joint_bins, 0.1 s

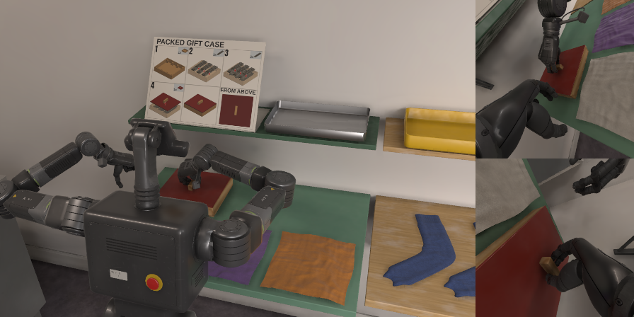R joints 95 12 -83 86 68 -50 -23, 583 119 825, 50 1 -86, -2 100 0, 23, tips 15 27 125, 24 65 125, 6 65 126, -10 42 56, -22 41 51. L joints 53 81 -24 123 96 -67 -8, 441 299 893, 9 0 -100, -70 71 -7, 62, tips 15 -8 125, 24 -84 126, 6 -85 126, -10 -41 66, -21 -39 60. Torso joints 153. Base. Camera -766 -547 1788, 82 29 -50, 31 -95 -5

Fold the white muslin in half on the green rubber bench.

128 128 128 128 128 128 128 116 128 128 128 128 129 128 128 128 128 128 128 129 128 127 129 128 128 128 128 128 128 128 164 128 128 128 128 128 128 128 128 128 128 128 128 128 128 128 128 128 128 128
